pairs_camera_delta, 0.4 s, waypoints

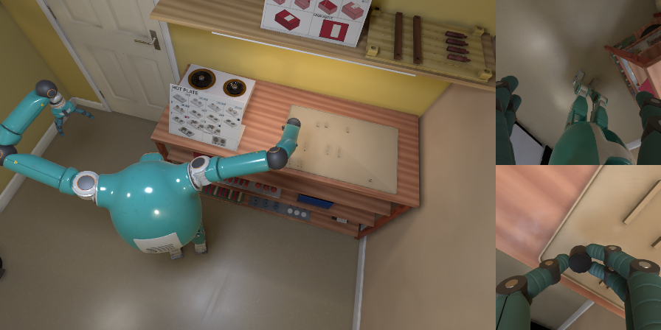R 215 -84 1597, -2 47 88, 91 -35 21, 17, tips 0 -17 145, 12 17 146, -12 17 147. L -802 -191 1339, -3 46 89, 78 -54 31, 126, tips 0 75 145, 12 -74 147, -12 -74 147. Base. Camera 2313, 3 -46 -89

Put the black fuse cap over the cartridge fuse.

R: position x=-8 y=+20 z=-23 rotation rx=-0.2 ry=-0.1 rz=+0.0 grip=-15 thumb thumb_x=+0 thumb_y=+8 thumb_z=-3 index index_x=+0 index_y=-5 index_z=-2 middle middle_x=+0 middle_y=-8 middle_z=-2 | L: position x=+0 y=+0 z=+0 | base forward=+0 left=+0 turn_left=+0.0
